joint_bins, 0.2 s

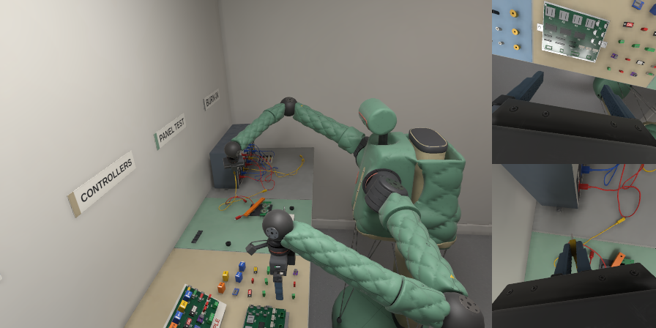R joints 117 30 -117 98 89 -95 132, 828 -172 209, 17 -48 -86, -94 -34 0, 11. L joints 117 103 -92 116 -85 114 -165, 456 700 255, 0 0 -100, 0 -100 0, 110. Torso joints 573. Base. Camera 341 1438 987, 23 -89 -40, -97 -20 -10

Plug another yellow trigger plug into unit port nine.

135 123 132 120 125 125 106 0 128 128 128 128 128 128 128 255 129 128 128 128
